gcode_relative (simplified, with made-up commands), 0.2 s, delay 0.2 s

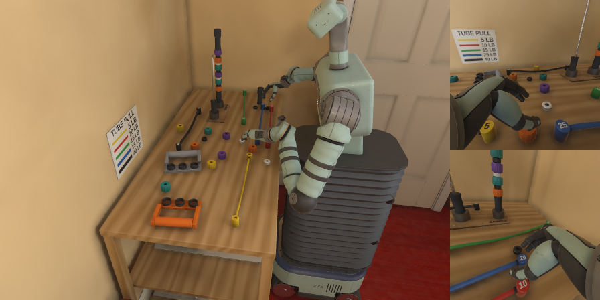R 330 -455 81, 39 40 -83, 70 -71 -2, 42, tips 12 12 104, 18 67 105, 3 67 105. L 371 -31 71, 22 -69 -69, -97 -19 -12, 42, tips 12 -12 104, 18 -66 105, 4 -67 105. Base. Camera 285 1146 773, 15 -82 -55, -99 -17 -1

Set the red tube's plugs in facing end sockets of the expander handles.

T1 G91 G1 X-13.3 Y-10.3 Z-3.8 A0.2 B-0.4 C1.5 S41.9
T2 G91 G1 X-22.1 Y7.0 Z-0.8 A3.4 B3.2 C-2.7 S41.8
